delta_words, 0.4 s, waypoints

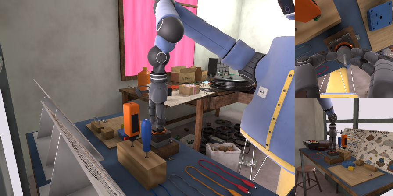R 40 291 667, 1 100 5, -10 -5 99, 34, tips 0 -28 158, 15 28 160, -15 28 160. Base. Camera 401, 0 26 97, 100 0 0

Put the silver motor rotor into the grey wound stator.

R down 6 close 14t500511495i500491496m500489494 B500500500
